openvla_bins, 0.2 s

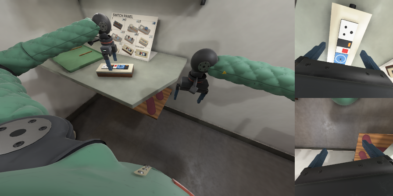R 209 5 520, 0 68 73, -98 -15 14, 110. L -225 -225 641, 0 66 75, 4 -75 66, 110. Base. Camera 1196, 0 -67 -74

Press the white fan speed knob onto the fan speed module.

128 128 128 128 128 128 255 102 111 125 128 122 121 162 128 128 128
